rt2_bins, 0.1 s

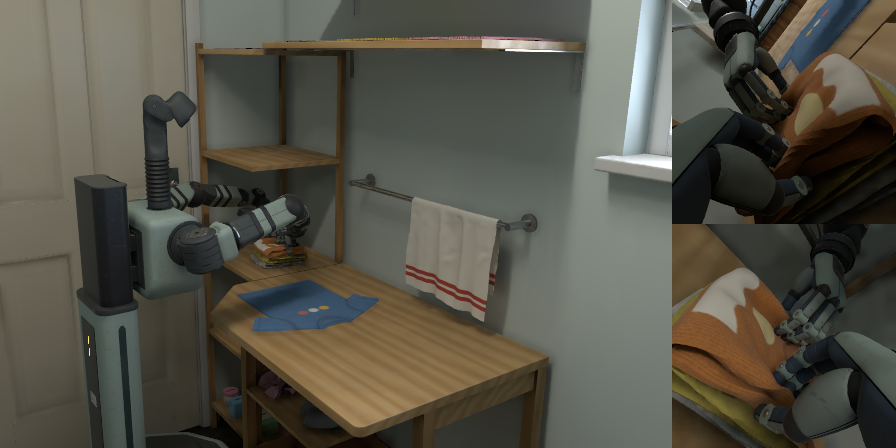R 588 165 57, 11 24 -97, 38 89 26, 16, tips 12 25 104, 18 54 105, 3 53 105, -11 53 102. L 606 273 58, 0 -28 -96, -4 96 -28, 12, tips 13 -28 104, 17 -53 105, 3 -52 105, -11 -52 102. Base. Camera -641 -1671 726, 60 76 -25, 79 -61 1

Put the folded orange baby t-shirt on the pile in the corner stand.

0 128 127 128 127 129 128 181 128 130 128 128 128 128 128 128 128 128 128 128 128 129 128 132 128 128 191 128 126 128 129 129 128 128 129 128 128 129 128 128 128 128
